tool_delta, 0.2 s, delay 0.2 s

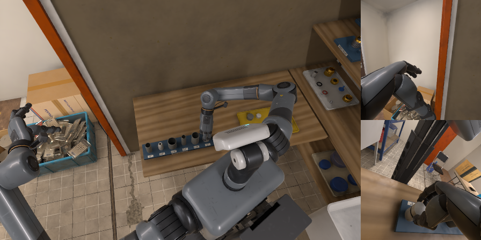R 127 1125 580, 0 100 1, -16 1 -99, 31, tips 16 23 123, 26 70 125, 6 70 124, -14 42 56. L -463 637 386, 13 67 73, 81 36 -47, 96, tips 17 13 122, 29 -106 123, 6 -107 125, -18 -107 121. Camera 1208, -2 86 51, 100 2 0

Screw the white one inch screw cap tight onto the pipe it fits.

R499500500499500510485t503527492i499485496m500488496r500500500 L499500500500500500500
